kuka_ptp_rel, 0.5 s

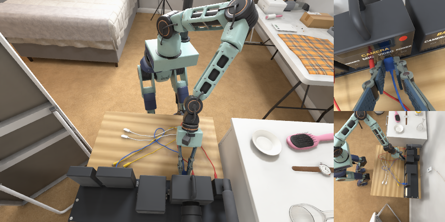R joints -31 62 -49 110 -49 -26 89, 644 -131 64, 58 -24 -78, -37 -93 1, 20. Torso joints 332. Camera 808 -303 735, -57 24 -79, 32 95 6

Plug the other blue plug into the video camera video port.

PTP_REL {A1 1.90, A2 -0.35, A3 1.28, A4 -2.36, A5 -2.17, A6 1.47, A7 1.09}
GRIP(0.0)
